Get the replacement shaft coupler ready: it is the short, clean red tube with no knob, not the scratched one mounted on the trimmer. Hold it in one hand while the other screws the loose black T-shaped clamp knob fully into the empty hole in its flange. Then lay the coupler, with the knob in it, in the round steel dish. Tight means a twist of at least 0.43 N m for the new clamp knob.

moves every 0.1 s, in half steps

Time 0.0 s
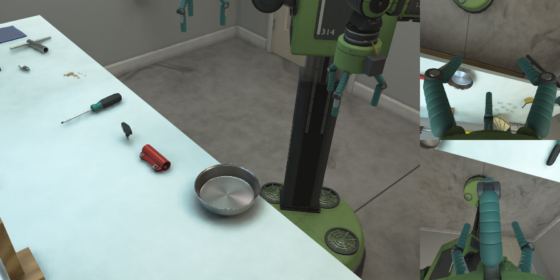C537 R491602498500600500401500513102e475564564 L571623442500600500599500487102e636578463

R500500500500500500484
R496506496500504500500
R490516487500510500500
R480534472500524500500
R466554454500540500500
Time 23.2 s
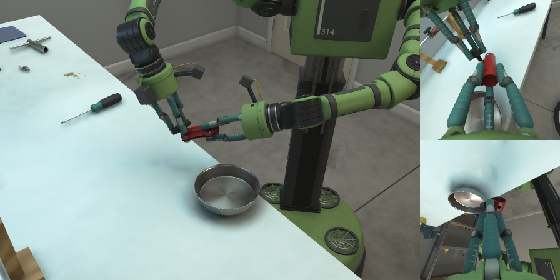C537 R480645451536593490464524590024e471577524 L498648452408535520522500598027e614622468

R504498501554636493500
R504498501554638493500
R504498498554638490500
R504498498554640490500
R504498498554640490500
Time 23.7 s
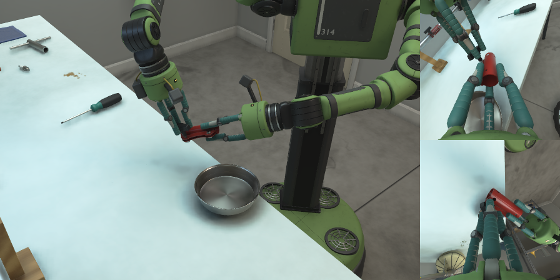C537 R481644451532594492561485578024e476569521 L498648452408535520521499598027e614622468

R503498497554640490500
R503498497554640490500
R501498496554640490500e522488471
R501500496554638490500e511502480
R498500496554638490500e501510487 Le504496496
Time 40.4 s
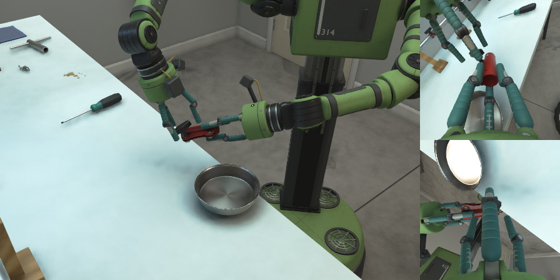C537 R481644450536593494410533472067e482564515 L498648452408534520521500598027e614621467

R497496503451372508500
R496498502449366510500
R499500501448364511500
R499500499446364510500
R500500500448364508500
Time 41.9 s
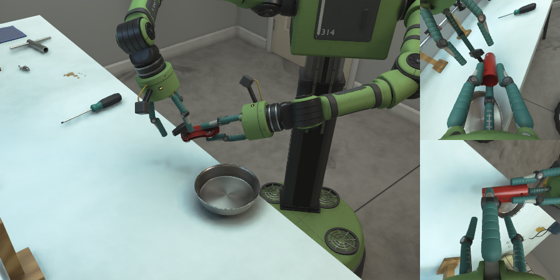C537 R480644451536593493588469537067e471581523 L498648452408534520521500598027e614621467

R499500501449364510500
R500500500449364510500e499506499
R497500500449364510500
R499500501446364510500e499500501
R499502501446362510500
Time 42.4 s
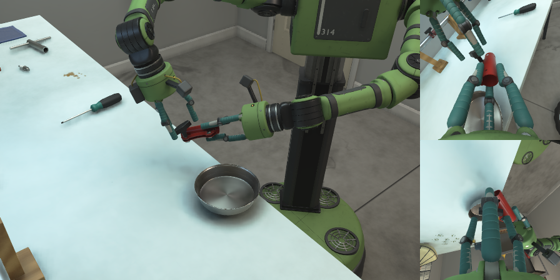C537 R480644451536593494512502599067e470582523 L498648452408534520521500598027e614621468

R500504500446362510500
R500506500456388508500
R500504500473432505500
R501502501490470502460
R501500501499492501460
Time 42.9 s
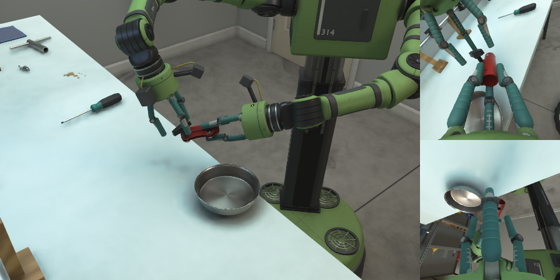C537 R480645451536593493445527579066e469584524 L498648452408534520521500598027e614621467

R500500500500498500460
R501500499500500500460
R500500500500500500473
hold
R501500501510526498500
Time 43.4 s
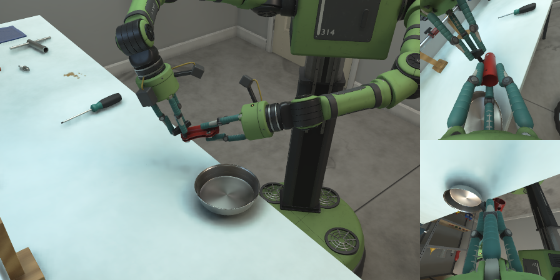C537 R480645451536593493444527579024e470584523 L498648452408534520521500598027e614621468

R501500501527568495500
R503500503541606492500
R503500503549628492500
R503498503551634490500
R504498501552636492500
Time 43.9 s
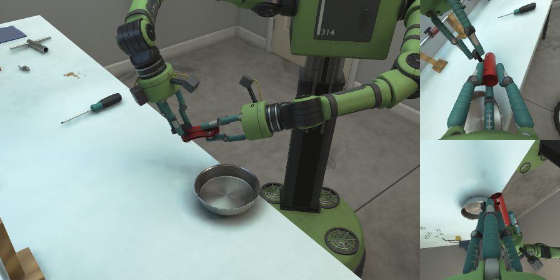C537 R480645451536593493512502599024e470581523 L498648452408535520521500598027e614621468

R504498501554638490500
R506498500554638490500
R504498498552638489500
R504498498551636490500
R503498497551636490500
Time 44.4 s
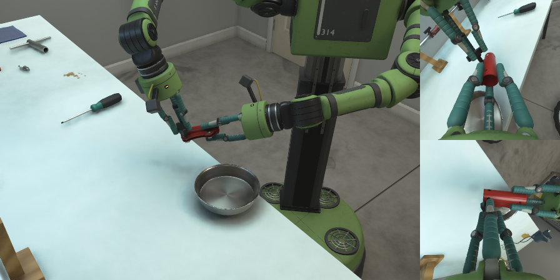C537 R481644451536593494588469537024e473575522 L498648452408535520521500598027e614620468

R501498496552636489500
R501500496552638489500
R500500494551638490500
R500500494551638490500
R498500496551636490500
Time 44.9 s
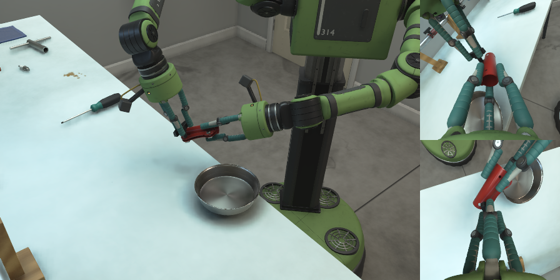C537 R482644450536593494569469435024e478568518 L498648452409535520522500598027e614621468

R497500494551636490500
R496500496552638492500e518484484
R496502496552638492500e508494491
R496502499551638490500e500500497
R494502500551636490500e499502499
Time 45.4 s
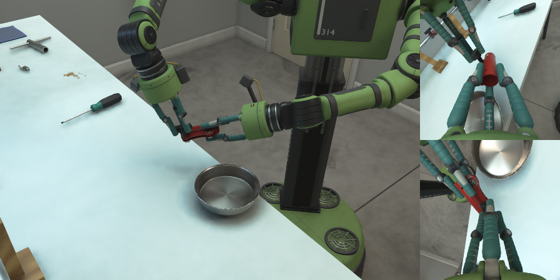C537 R481644449536593494476503403024e482565514 L498648452408534520522500598027e614621468

R494502500551636490500e499502501
R496502502552638492500e501500499
R496502502552638492500e501498501
R496502502542614493500
R499502501527570495500
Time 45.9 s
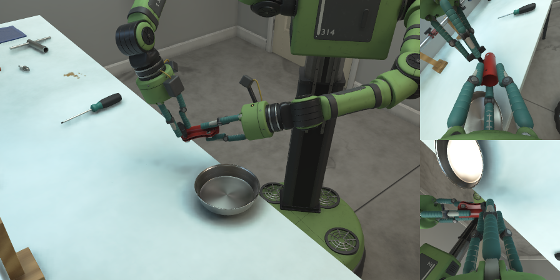C537 R480645450536593494410533473024e482565514 L498648452408534520522500598027e614621468

hold
hold
R500500500
hold
R499500501499500501540
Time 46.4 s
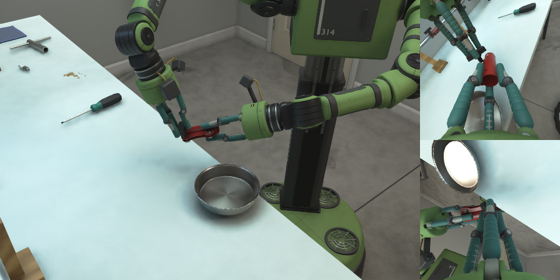C537 R480645450536593494407535487024e482565514 L498648452408534520521500598027e614621468

R499500501499500501540
R500500500500500500540
hold
hold
hold
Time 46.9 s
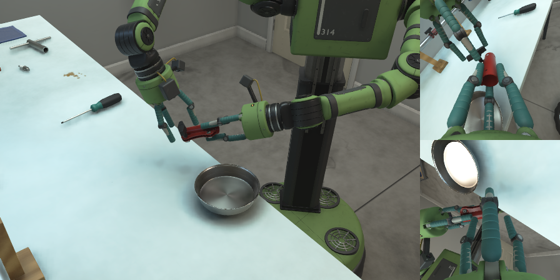C537 R480645450536593494407535487067e482565514 L498648452408534520521500598027e614621468

R501500501497492500500
R500498503483454503500
R500494503466412506500
R499494501453380508500
R500496500449368510500
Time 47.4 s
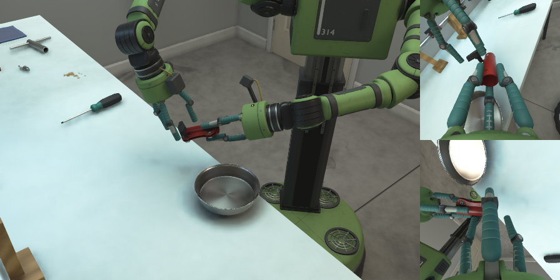C537 R480644450536593494421527445067e480566516 L498648452408534520521500598027e614621468

R501498501448364508500
R501500501446364510500
R501500501446364510500e474534519
R501500501446364510500
R501498501449364510500
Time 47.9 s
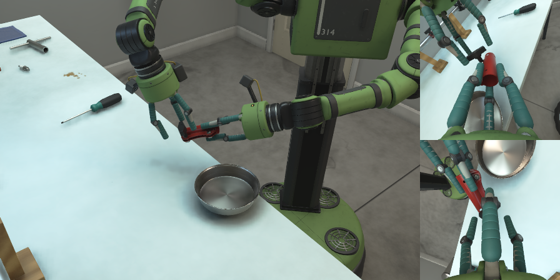C537 R480644450536593493507490401067e474573520 L498648452408534520521500598027e614621468

R501500501449364510500
R501498501448364511500
R501500501446364510500
R501498501446364510500
R501500501449364510500
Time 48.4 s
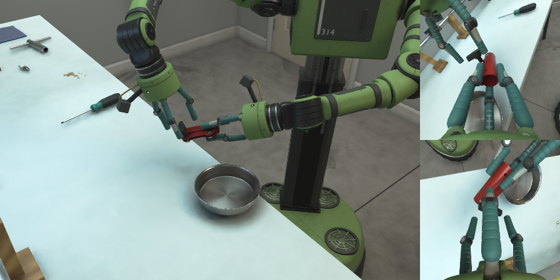C537 R480644450536593493586464463067e472578522 L498648452408534520521500598027e614621468

R501498501449364510500e490524507
R501500501449364510500
R501500501448364508500
R501500501446364510500
R503498503446364510500
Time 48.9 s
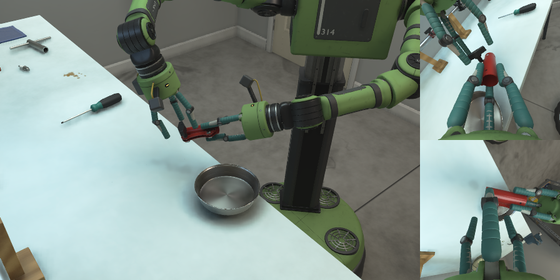C537 R481644451536593494573477565067e470582523 L498648452408534520521500598027e614621468

R503498503446364510500e500496503
R501498501449364510500
R503500500449364510500
R503502500448364511500e499502501
R501504501451370508500
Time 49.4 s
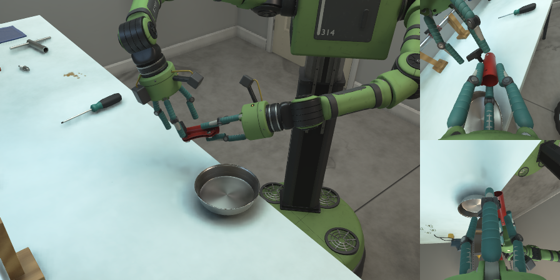C537 R481644451536593494482514597067e470583524 L498648452408534520521500598027e614621467

R501504501465408505500
R501502501482452502460
R501500499493484502460
R500500500499496501460
R500500500500500500460
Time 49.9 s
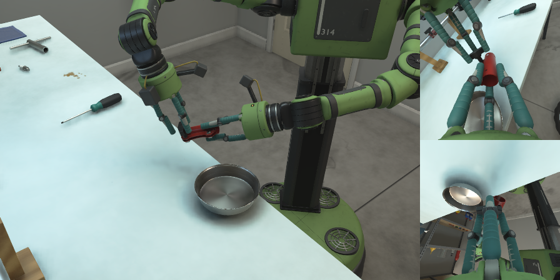C537 R481644451536593493445527579027e470583524 L498648452408534520521500598027e614621468

R499500501500500500473
hold
R500500500503508500500
R501500499518546498500
R503500497535588495500
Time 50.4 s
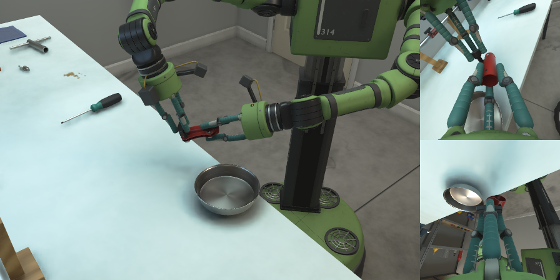C537 R481644451536593493451525583024e470583524 L498648452408535520522500598027e614621468

R501500496547620492500
R501500496551632490500
R498500496552636492500
R498500496554636490500
R497502497554636490500
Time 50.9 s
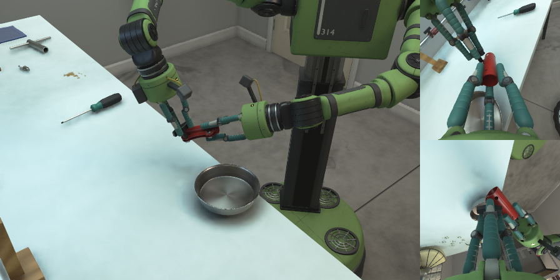C537 R481644450536593493541491591024e472578522 L498648452408535520521500598027e614621468

R497502497554638490500
R497502497552638492500
R496502499552636492500
R497502500551636490500e513480490
R496502502552636489500
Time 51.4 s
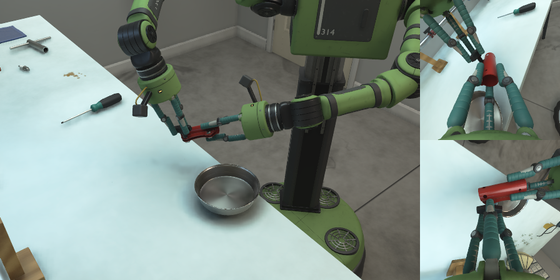C537 R481645449535593493594465505024e475573519 L498648452409535520522500598027e614620468

R496502502552638489500
R496500502552638489500
R497502503551636490500
R497500503551636490500
R499500504551636490500
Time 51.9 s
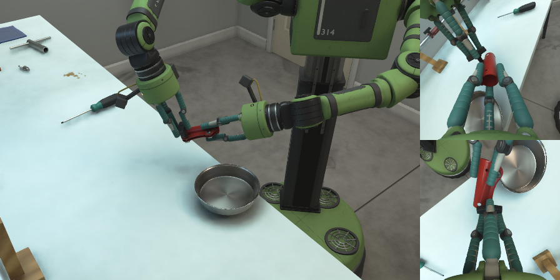C537 R480645450536593494545477414024e479567516 L498648452409535520522500598027e614620468

R499500504551638490500e514482491
R499502504551638490500e506490500
R502502504551638490500e499498504
R502500504551638490500e497498506
R502500504551638490500e497498506
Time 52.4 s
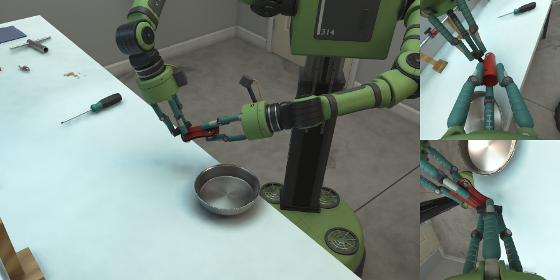C537 R480645451536593494448514416024e482565515 L498648452408535520522501598027e614621468

R503500503551636490500e504492501
R503500503549630492500
R501500501535592495500
R500500500518550498500
hold
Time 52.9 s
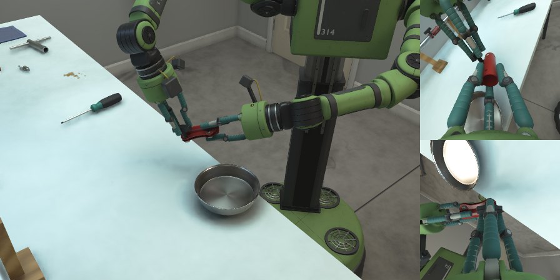C537 R481645451536593494408535485024e484562514 L498648452408534520522500598027e614621468

hold
hold
R500500500499500501540
R500500500499500501540
R500500500499500501540
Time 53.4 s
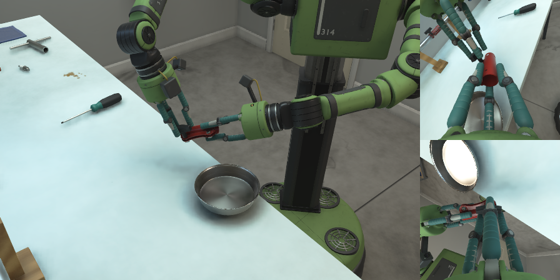C537 R480645451536593493407535487043e484562514 L498648452408534520521500598027e614621468

R500500500500500500524
hold
hold
R501500499497492500500
R501496499483454503500
